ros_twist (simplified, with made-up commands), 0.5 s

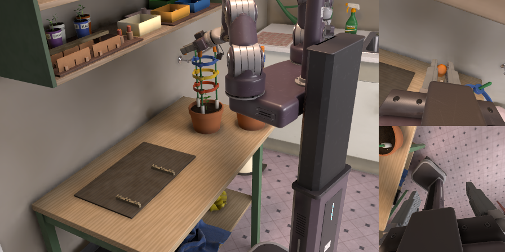R 130 -406 401, 0 0 -100, -58 -82 0, 94. L 560 -13 442, 85 34 -41, 39 -92 5, 19. Base. Camera -712 1148 977, 65 -59 -47, -69 -72 -6

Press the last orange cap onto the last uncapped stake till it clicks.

right_twist: {linear: {x: 0.000, y: 0.000, z: 0.000}, angular: {x: 0.00, y: 0.00, z: 0.00}}
right_gripper: {position: 0.094}
left_twist: {linear: {x: 0.084, y: -0.189, z: 0.015}, angular: {x: -0.06, y: 0.39, z: -0.21}}
left_gripper: {position: 0.000}
cmd_vel: {linear: {x: 0.000, y: 0.000}, angular: {z: 0.000}}
